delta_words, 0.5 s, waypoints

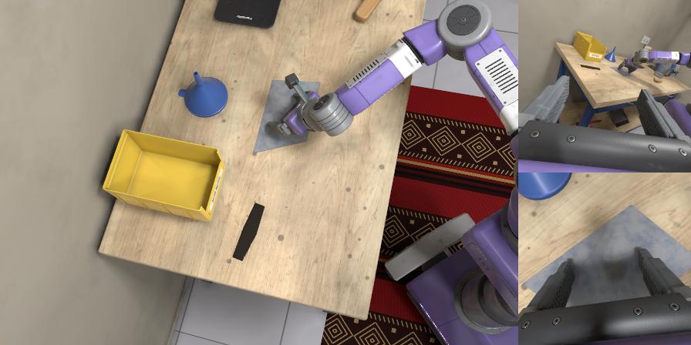R -59 1156 548, -47 78 41, 66 0 75, 90. L 230 959 -173, -64 7 77, 74 -21 63, 94. Camera 2077, -10 94 32, 99 11 0

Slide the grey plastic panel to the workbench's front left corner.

R right 48 down 5 near 106 tipright 1 open 1 L right 0
